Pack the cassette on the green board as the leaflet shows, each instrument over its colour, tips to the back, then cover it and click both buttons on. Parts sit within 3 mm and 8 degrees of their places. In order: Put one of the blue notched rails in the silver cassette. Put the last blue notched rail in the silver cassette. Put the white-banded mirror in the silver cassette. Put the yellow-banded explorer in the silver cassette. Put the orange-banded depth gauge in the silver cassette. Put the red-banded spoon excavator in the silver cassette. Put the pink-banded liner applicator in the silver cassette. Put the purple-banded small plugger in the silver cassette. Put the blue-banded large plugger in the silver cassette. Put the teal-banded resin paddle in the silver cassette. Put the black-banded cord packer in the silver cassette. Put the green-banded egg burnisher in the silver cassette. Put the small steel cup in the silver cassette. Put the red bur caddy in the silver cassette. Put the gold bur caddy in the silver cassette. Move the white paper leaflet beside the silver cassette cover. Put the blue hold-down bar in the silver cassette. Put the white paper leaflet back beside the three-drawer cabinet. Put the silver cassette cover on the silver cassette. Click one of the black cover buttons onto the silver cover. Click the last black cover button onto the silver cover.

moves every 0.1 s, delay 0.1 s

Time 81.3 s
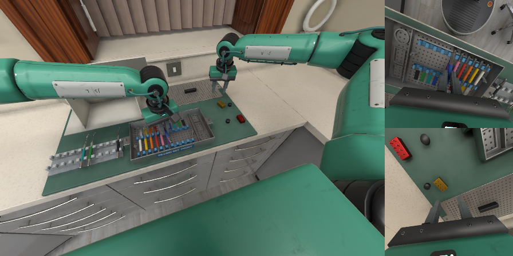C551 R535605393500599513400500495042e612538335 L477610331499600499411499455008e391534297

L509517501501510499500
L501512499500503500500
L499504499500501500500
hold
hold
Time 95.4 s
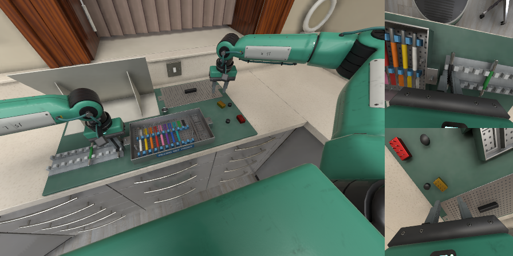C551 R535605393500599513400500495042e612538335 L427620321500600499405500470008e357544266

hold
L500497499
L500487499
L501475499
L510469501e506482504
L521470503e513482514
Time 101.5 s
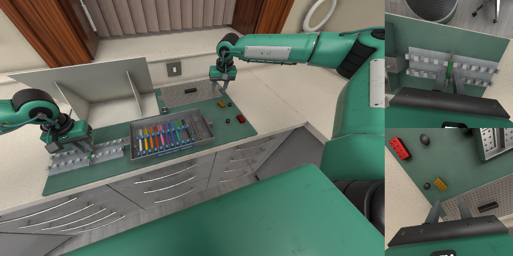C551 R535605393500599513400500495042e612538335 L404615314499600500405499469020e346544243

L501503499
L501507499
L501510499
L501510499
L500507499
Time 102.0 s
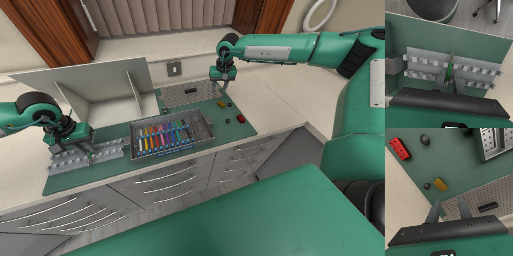C551 R535605393500599513400500495042e612538335 L404617314499600500405499468020e346545243

L500504499
L500502499
hold
hold
L500499499500500500480
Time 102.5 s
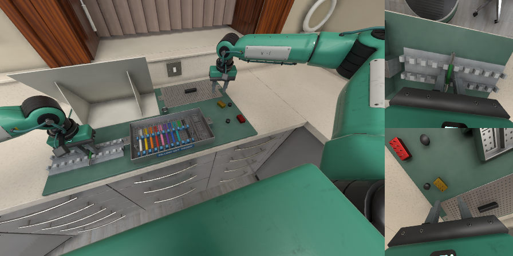C551 R535605393500599513400500495042e612538335 L404620314499600500405499468020e346546244

hold
hold
hold
L501497499
L501486499
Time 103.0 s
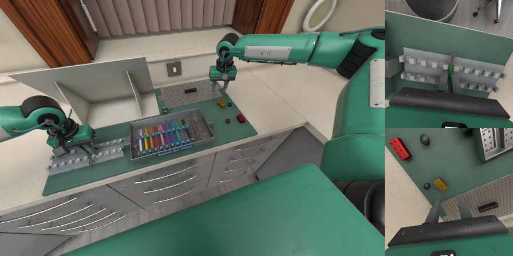C551 R535605393500599513400500495042e612538335 L404620314499600500405499468008e346546244

L504473500
L517469503e506484512
L532474507e512481526
L544484510
L551492512
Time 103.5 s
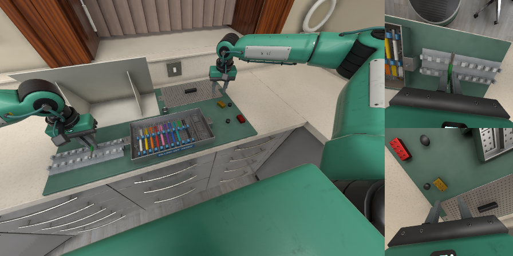C551 R535605393500599513400500495042e612538335 L413608316499600500405499468008e349540248

L555496512500501499500
L555498512e529493547
L556499512e533492547
L556499513
L556500513
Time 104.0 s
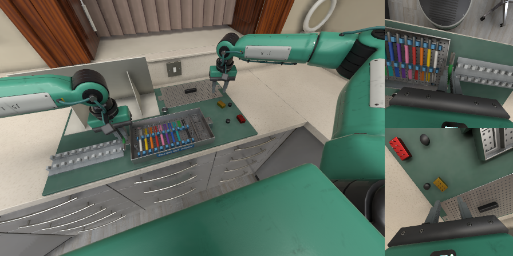C551 R535605393500599513400500496042e612538335 L441607323499600500405499469008e362536272

L555499513
L555499512e543498538
L555499512e544498535
L553500512e546500532
L551502512e546503529
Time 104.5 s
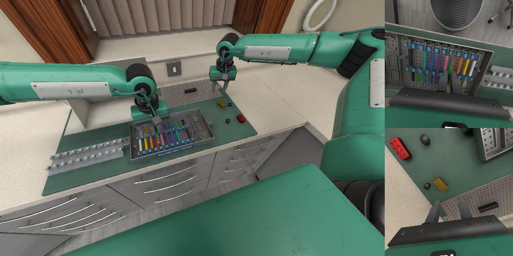C551 R535605393500599513400500496042e612538335 L470607330499600500405499469008e384534293

L548507511500500499500
L541512509
L527517505
L515518502
L505511500
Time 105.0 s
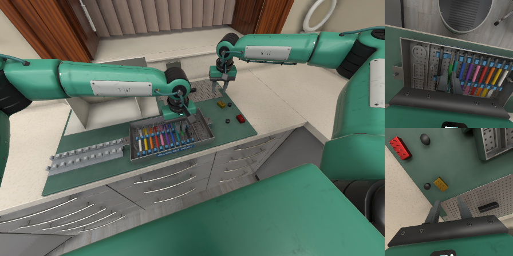C551 R535605393500599513400500496042e612538334 L490613335499600499405499469008e404538304

hold
L499500499
hold
L499499499
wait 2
L498499498
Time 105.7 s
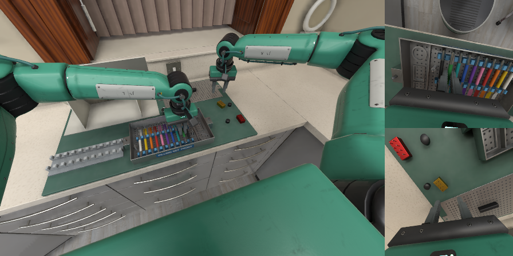C551 R535605393500599513400500495042e612538335 L491615335500600499405500469008e406540305

hold
hold
hold
L500503500
L500506500
L500508500
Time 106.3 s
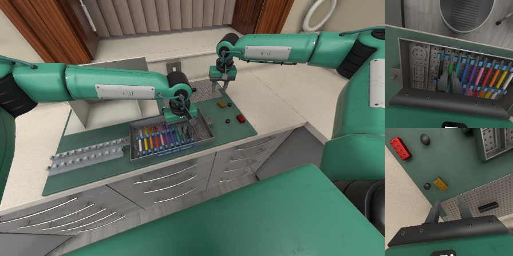C551 R535605393500599513400500495042e612538335 L491616336500600499405500469008e406540305

L500508499500500500500
L500507498
L499504498
L499502499
L499500499500500500510
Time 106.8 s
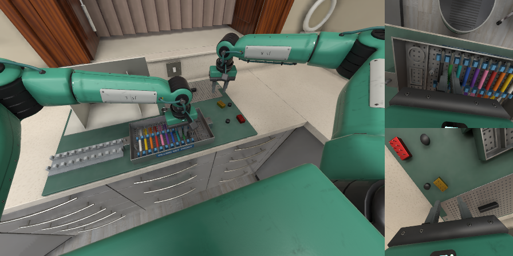C551 R535605393500599513400500496042e612538335 L491620336500600499405499469008e406542306

L500500499500500500504
hold
hold
L499498498
L499496498
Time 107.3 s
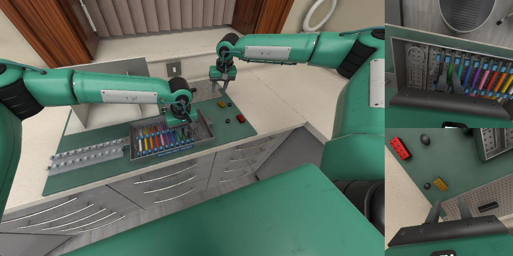C551 R535605393500599513400500495042e612538335 L491620336500600499405499469012e407542306

L499491499
L499481499
R498497498501499500500 L497470498500498500500
R489490495501495500500 L491462495500492500500e492477492
R477484491500490500500 L484459492500486500540
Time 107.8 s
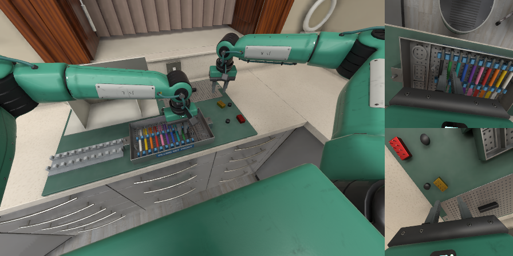C551 R535605393500599513400500495042e612538334 L491613336500600499405499468012e405539305

R463484487500484500500 L474462488500478500540
R454489484500480499500 L465468485500470500540
R448494482500477499500 L459475483500464500524
R447496482500476500500e464495515 L456481481500461500500e464481470
R446497481500475500500e462496514 L455485479500459500500e464482467
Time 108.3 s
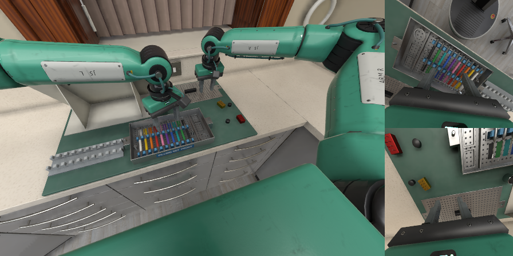C551 R516599387497599513406501466042e601535340 L477596330500600500428500431068e392526295

R446498481500475500500e460499514 L455488479500458500500e464486465
R447501481500476500500e459502514 L454492479500458500500e465490464
R449504483500477500500e459504512 L453494480500458500500e466493463
R452507483500478500500e460506510 L454496480499458500500e468495462
R455511484499479501500e461509509 L454498480499458500500
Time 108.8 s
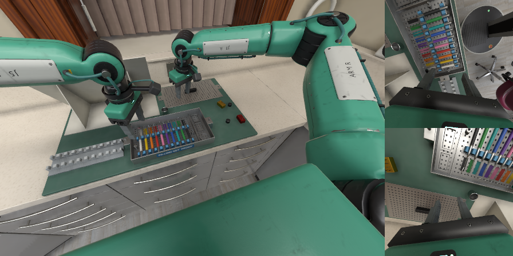C551 R489600378492599510429502429042e582534347 L453590320500600500495500400068e373519276

R461517486499483501500 L455499480500459501500
R468522489500486500500 L455499480500459501500
R480524492501490500500 L456500480500458501500
R490522495 L455500481500458500500e477506456
R498513498500498501500 L456500481500459500500e479507455
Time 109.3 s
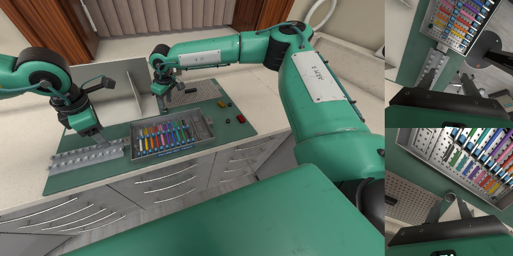C551 R470609372490599506453501412042e566539350 L430590310500600500565500424068e358519254

R500504498 L456501481500459500500e481511455
R501499499 L457502481500459501500e484514458
L457503481499460501500e486516460
L460504482499462501500e488517463
L463506484500465501500e490518466
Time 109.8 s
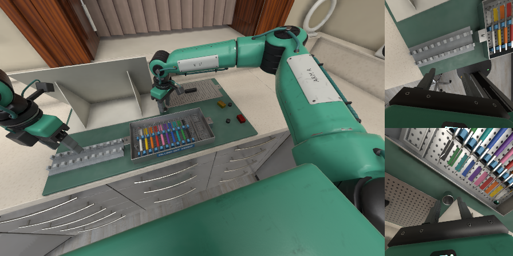C551 R469613372489599506454501411042e565541351 L406591300500600500599500488068e348525229

L471509487500473501500e493516474
L480511491500482500500
L491508495500490500500
hold
hold
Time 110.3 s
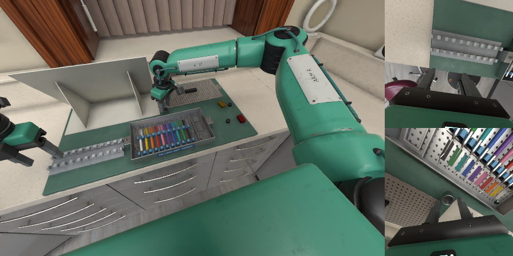C551 R469613372489599506454501411042e565541351 L393596295501600500595499531068e344534216

hold
hold
hold
hold
R502499500 L503499500
hold
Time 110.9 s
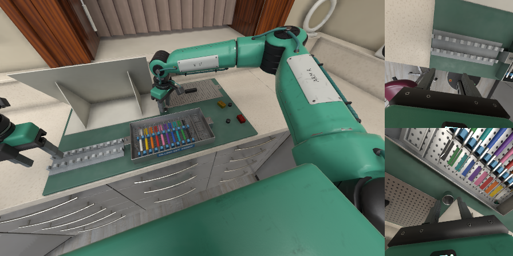C551 R469613372489599506454501411042e565541351 L393596295500600500595500531068e344534216

hold
hold
R501506499
R501513500
R501515500
R500511501
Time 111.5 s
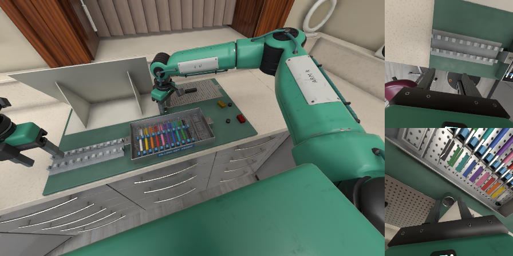C551 R469615372489599506454500411042e565543351 L393596295500600500595500531068e344533217

R500508500
R500504499
R501502499
hold
hold
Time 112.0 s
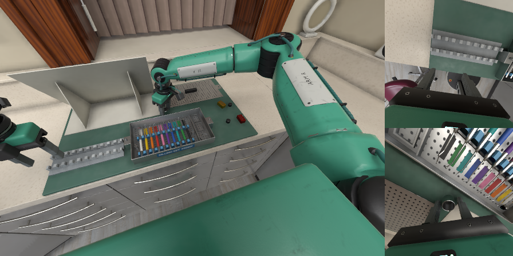C551 R469620373489599506454501411042e564545351 L393596295500600500595500531068e344533217

R502499500501501500460
R501499500501501500460
R501499499500500500468
R501499499
R502497499
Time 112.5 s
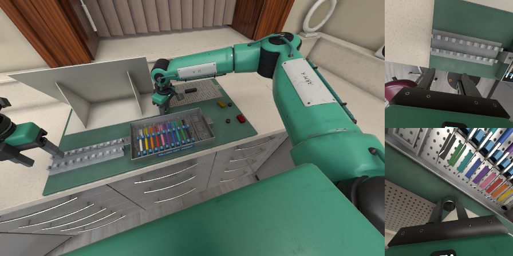C551 R469620373490599507454501411031e564545351 L393596295500600500595500531068e344533217

R502487499
R504475497500499500500
R511468491500495500500
R521470483500490500500e523482495
R532480476500485500500
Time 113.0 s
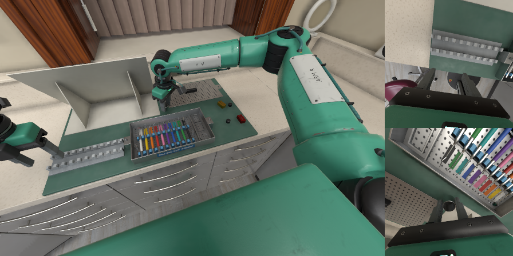C551 R472610370489599506458501409030e567541351 L393596295501600500595500531068e344533216

R537492471499483500500
R532498475499486500500
R523499482499489500500
R514500486499492500500e515519500
R510501490500494500500e513545503
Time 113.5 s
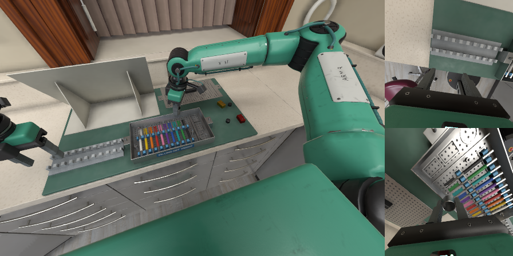C551 R486606359488599503481501402030e583538348 L393596295500600500595500531068e344533217

R506501495e507541503
R504500499e502519501
Re498505501
hold
hold
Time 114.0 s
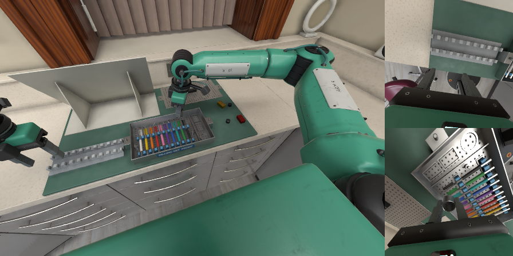C551 R488608357488599503485501401030e588552348 L393597295500600500595500531068e344534217

hold
hold
R505495496500511500500
R509491493500523500500
R513491490500532500500
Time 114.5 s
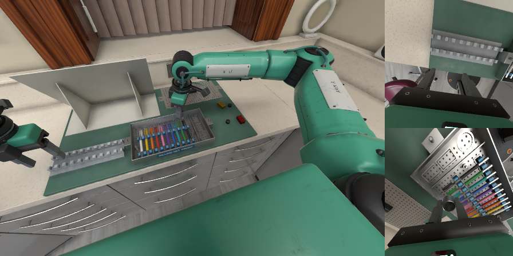C551 R489607357488599504475501403030e588552348 L393598295500600500595500531068e344534217

R515494488500538500500
R516496487500541500500
R516497488500541500500e507492497
R515498488500541500500
R515498487500542500500
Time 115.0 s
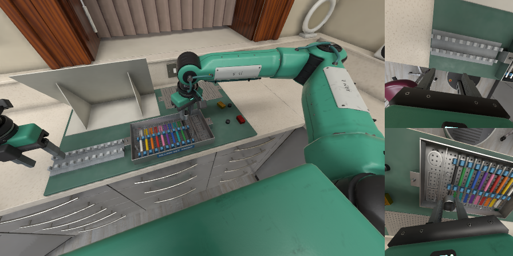C551 R496605351493599511418501442030e593549346 L393598295500600500595500531068e344534217

R516499487499542500500
R517499487499542500500
R516500487500542500500
R516500487500542500500
R516501487500542500500e504496498
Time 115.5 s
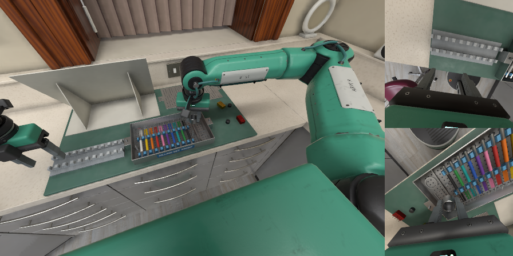C551 R503605345501599513400500506030e595548345 L393598295500600500595500531068e344534217

R516502487500541500500
R516504487500542500500
R515506488500542500500
R515510488500541500500
R514514488500538500500
